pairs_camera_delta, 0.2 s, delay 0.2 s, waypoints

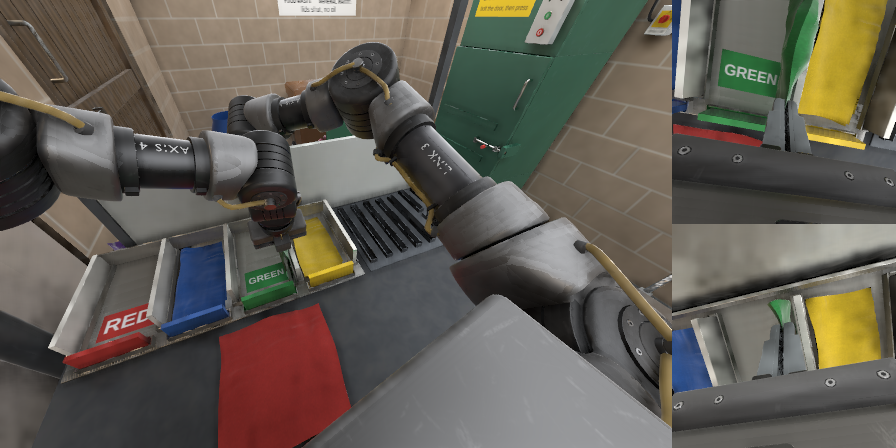R -207 -67 687, -13 47 87, 93 -26 28, 2. L -134 55 557, -13 47 87, 93 -26 28, 2. Base. Head -32 43. Camera 564, 0 -73 -68

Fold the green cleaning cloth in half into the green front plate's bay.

R: position x=-1 y=+4 z=+2 rotation rx=+0.0 ry=+0.1 rz=+0.0 grip=+3 | L: position x=-1 y=+4 z=+2 rotation rx=+0.1 ry=+0.1 rz=-0.1 grip=-2 | base forward=+0 left=+0 turn_left=+0.0 | head pan=+0.1 tilt=+0.0
